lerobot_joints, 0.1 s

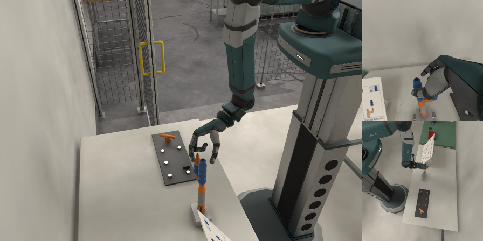R joints -22 70 122 -68 60, 499 218 1056, 27 67 -69, 93 -36 1, 27, tips 15 18 125, 15 77 126, 6 43 73. Torso joints 980. Camera 707 887 1740, -16 -78 -60, -98 22 -2
{"j1.pos": -22.1, "j2.pos": 70.1, "j3.pos": 121.6, "j4.pos": -68.3, "j5.pos": 59.5, "grip.pos": 29, "thumb_x.pos": 15.1, "thumb_y.pos": 17.7, "thumb_z.pos": 124.8, "index_x.pos": 14.9, "index_y.pos": 76.9, "index_z.pos": 125.5, "middle_x.pos": 6.4, "middle_y.pos": 43.2, "middle_z.pos": 72.8, "t1.pos": 980.1}

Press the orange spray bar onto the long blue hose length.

{"j1.pos": -20.8, "j2.pos": 67.6, "j3.pos": 125.1, "j4.pos": -69.0, "j5.pos": 59.7, "grip.pos": 39, "thumb_x.pos": 15.3, "thumb_y.pos": 10.6, "thumb_z.pos": 124.5, "index_x.pos": 14.9, "index_y.pos": 82.9, "index_z.pos": 125.2, "middle_x.pos": 6.4, "middle_y.pos": 43.2, "middle_z.pos": 73.9, "t1.pos": 980.1}
